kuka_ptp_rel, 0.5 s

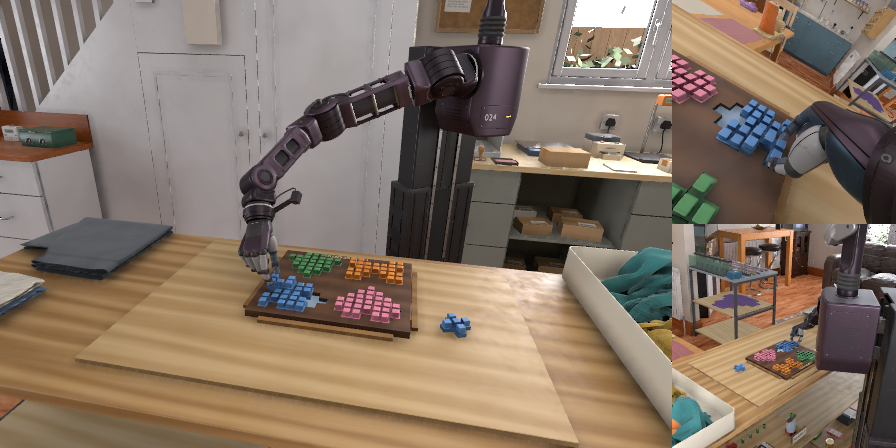R joints 133 120 -146 56 119 -39 -36, 220 -650 51, 16 23 -96, 82 -58 -1, 17, tips 12 18 104, 13 56 105, 6 38 52, -8 35 47, -18 35 43. Torso joints 754. Base. Camera 913 -838 444, -84 40 -36, 41 91 3

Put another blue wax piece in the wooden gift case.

PTP_REL {A1 5.82, A2 2.30, A3 0.45, A4 -2.54, A5 -5.87, A6 -2.67, A7 -0.30}
GRIP(1.7)
SET_ring({ring_x 0.3, ring_y 1.2, ring_z -0.8})
